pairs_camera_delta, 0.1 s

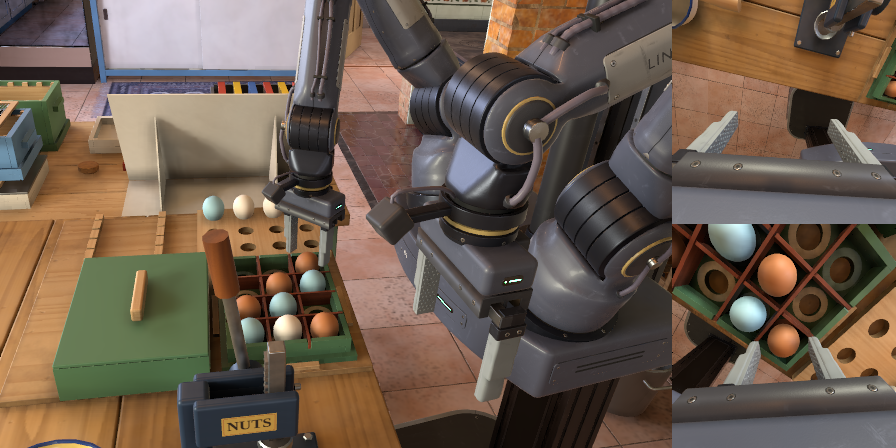R -49 47 1029, -6 86 50, -83 -32 46, 58. L 109 107 553, -6 86 50, -33 -49 81, 110. Base. Camera 631, 6 -86 -50

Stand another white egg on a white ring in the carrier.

R: position x=+0 y=-33 z=+10 rotation rx=+0.0 ry=+0.0 rz=-0.1 | L: position x=+0 y=+0 z=+0 rotation rx=-0.1 ry=+0.0 rz=+0.1 | base forward=+0 left=+0 turn_left=+0.0
